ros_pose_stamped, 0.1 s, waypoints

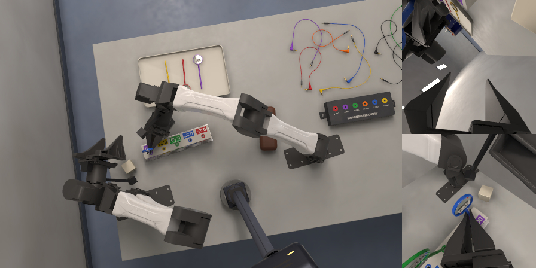R 213 225 81, -60 48 -64, 63 78 -1, 4. L 273 326 115, 93 -33 -14, 19 80 -57, 75. Camera 65 97 1315, 12 -3 -99, -29 -96 0
right_pose: {position: {x: 0.2129, y: 0.2247, z: 0.0809}, orientation: {x: -0.303, y: -0.852, z: -0.138, w: 0.404}}
right_gripper: {position: 0.0037}
left_pose: {position: {x: 0.2734, y: 0.3256, z: 0.1147}, orientation: {x: -0.103, y: 0.748, z: -0.298, w: 0.584}}
left_gripper: {position: 0.0750}

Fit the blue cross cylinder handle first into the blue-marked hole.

right_pose: {position: {x: 0.2131, y: 0.2250, z: 0.1018}, orientation: {x: -0.302, y: -0.852, z: -0.140, w: 0.403}}
right_gripper: {position: 0.0006}
